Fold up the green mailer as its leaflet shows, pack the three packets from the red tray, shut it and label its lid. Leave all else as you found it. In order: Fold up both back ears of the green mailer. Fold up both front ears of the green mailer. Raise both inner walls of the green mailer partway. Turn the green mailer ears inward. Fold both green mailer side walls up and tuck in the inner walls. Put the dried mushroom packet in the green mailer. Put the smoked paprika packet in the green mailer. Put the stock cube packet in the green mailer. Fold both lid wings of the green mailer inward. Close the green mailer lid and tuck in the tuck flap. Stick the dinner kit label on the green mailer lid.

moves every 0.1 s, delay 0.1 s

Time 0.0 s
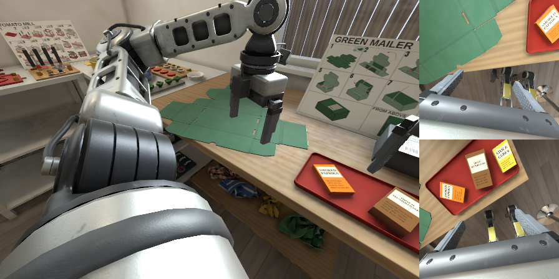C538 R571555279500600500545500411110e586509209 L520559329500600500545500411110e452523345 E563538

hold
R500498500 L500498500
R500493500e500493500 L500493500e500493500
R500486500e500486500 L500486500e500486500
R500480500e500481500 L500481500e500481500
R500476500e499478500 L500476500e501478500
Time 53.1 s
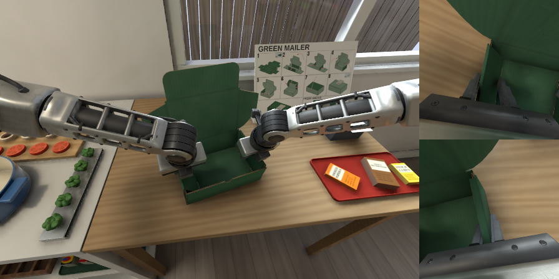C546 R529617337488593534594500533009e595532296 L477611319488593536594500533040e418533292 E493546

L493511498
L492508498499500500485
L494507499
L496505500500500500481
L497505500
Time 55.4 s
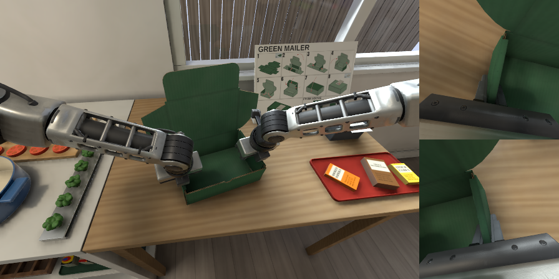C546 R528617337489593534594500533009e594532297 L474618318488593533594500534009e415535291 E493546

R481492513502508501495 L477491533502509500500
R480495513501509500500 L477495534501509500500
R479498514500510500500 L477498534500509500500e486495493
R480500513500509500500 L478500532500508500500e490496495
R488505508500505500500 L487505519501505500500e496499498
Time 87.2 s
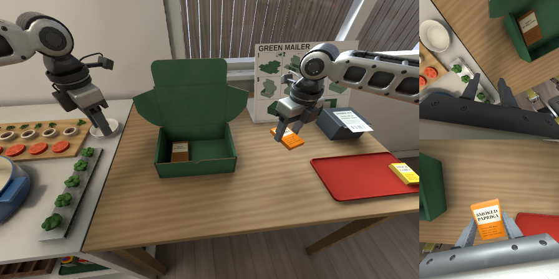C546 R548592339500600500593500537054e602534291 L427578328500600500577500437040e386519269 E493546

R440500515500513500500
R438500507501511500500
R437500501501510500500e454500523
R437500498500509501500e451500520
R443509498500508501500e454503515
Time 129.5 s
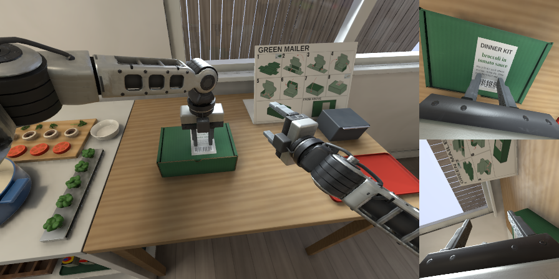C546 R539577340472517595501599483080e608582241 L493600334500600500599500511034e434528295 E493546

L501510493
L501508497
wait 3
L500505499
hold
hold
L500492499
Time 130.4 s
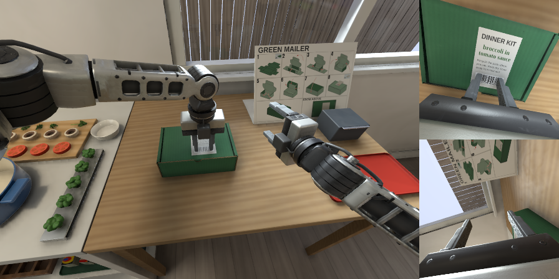C546 R539577340472516595501599483080e608582241 L493601332500600501599500511034e433529295 E493546

L500478499e499486499
L497462500e494478497
L490455498500500500540e488474495
L474461497500499500540
L460473496499500500531
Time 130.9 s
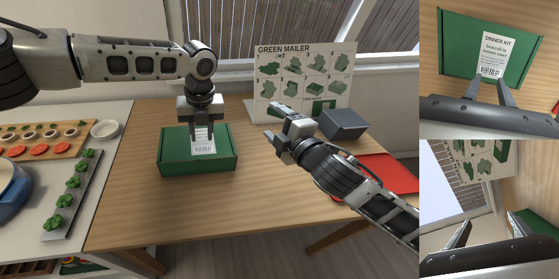C546 R539577340472516595501599483080e608582241 L491587331500600501599500511048e430520294 E493546

L452481495499500500500
L450484495
L450486494e460490479
L453487495
L471492497
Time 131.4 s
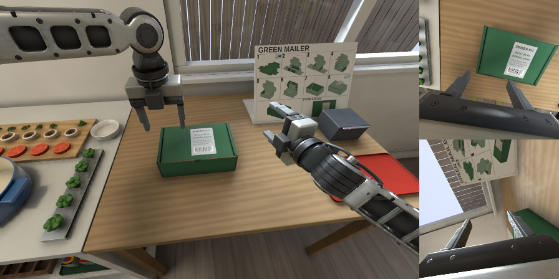C546 R540577340472517595501599483080e608582241 L463575328500600500599500511079e404513283 E493546

L491497499
L500500500
hold
hold
hold
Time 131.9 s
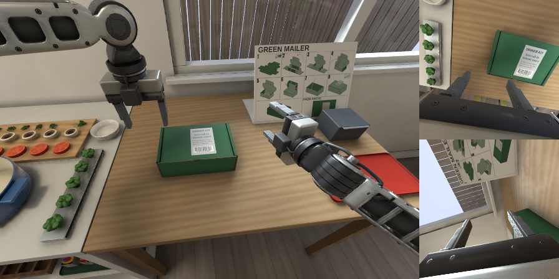C546 R539577340472517595501599483080e608582241 L458573328500600500599500511079e403513282 E493546

hold
hold
hold
hold
hold
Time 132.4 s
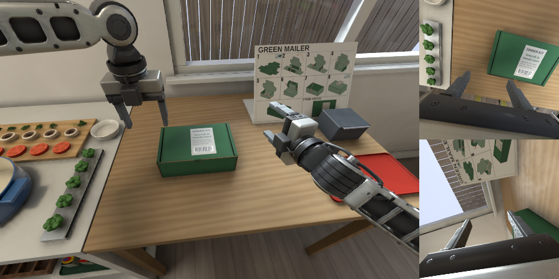C546 R539577340472517595501599483080e608582241 L458573328500600500599500511079e403513282 E493546

hold
hold
hold
hold
hold
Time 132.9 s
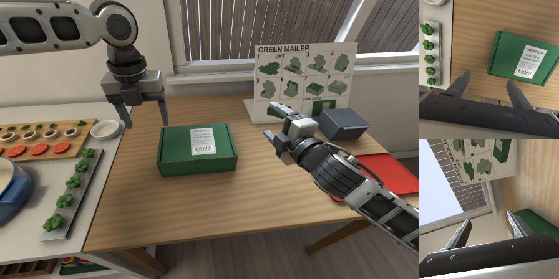C546 R539577340472517595501599483080e608582241 L458573328500600500599500511079e403513282 E493546

done
